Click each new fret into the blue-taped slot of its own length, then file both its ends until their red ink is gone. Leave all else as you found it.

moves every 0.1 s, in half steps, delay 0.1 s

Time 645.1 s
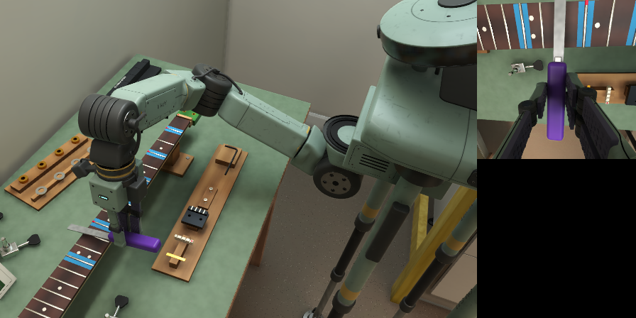C545 R463673373503599486536512592023e494650456

R514516533e519492540
R491516516
R469514515
R453514517
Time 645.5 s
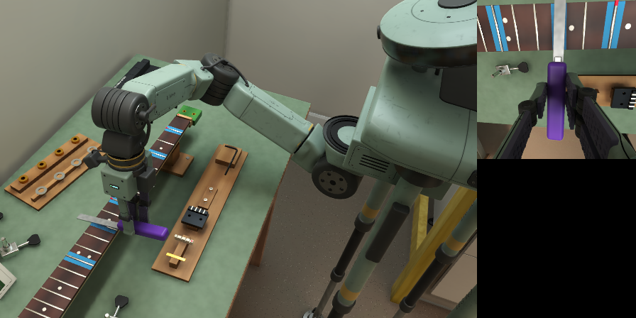C545 R462675378503599486536512593023e497650461

R447516519
R449516517
R459514515
R475502513
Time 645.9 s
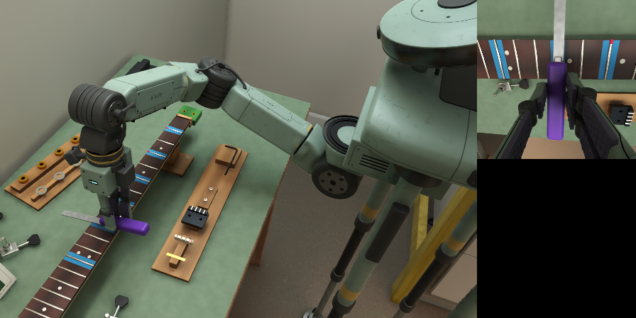C545 R452678382503599486536512593023e495651460

R492490518
R506488534
R517492551
R523498562
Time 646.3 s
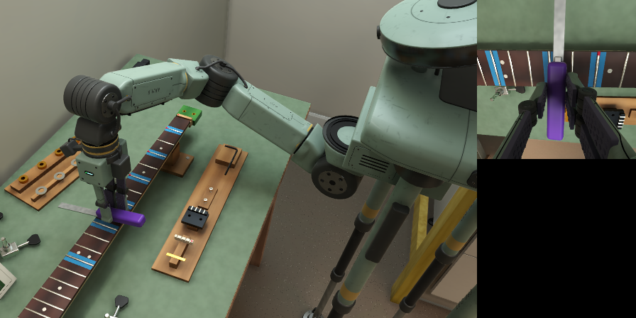C545 R452676387503599486536512593023e496651462

R521502558
R518510543e526492542
R517514524e524486530
R525508504
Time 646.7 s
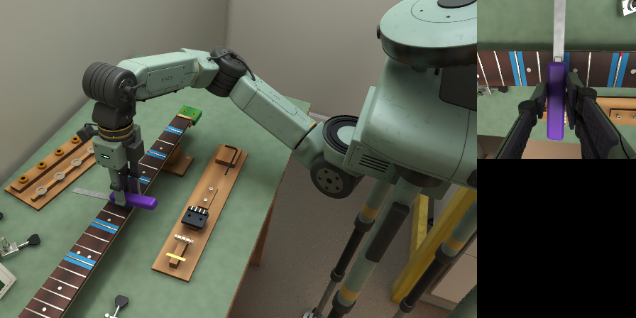C545 R456678397503599486536512593023e502651473

R535496491
R547492483
R553490481
R551490481
